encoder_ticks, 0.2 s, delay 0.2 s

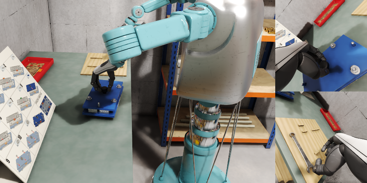R joints 97 37 -114 80 106 -30 -18, 580 -157 80, 0 0 -100, 61 79 0, 15, tips 17 26 106, 17 68 108, 6 43 74. L joints 94 71 -117 138 31 -76 103, 389 302 78, -4 -2 -100, -93 -38 4, 21, tips 15 -26 124, 25 -63 125, 6 -62 124. Torso joints 315. Base. Camera -184 1152 635, 38 -79 -49, -89 -46 5
3155,2466,748,2961,3252,1702,1848,15,17,26,106,17,68,108,6,43,74,3121,2858,718,3617,2402,1179,3222,21,15,-26,124,25,-63,125,6,-62,124,315,0,0,2048

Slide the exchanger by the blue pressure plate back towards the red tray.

3153,2463,750,2956,3255,1700,1845,15,17,25,106,17,68,108,6,43,75,3125,2842,737,3565,2434,1185,3223,6,20,-66,106,21,-43,117,5,-48,118,315,0,0,2048
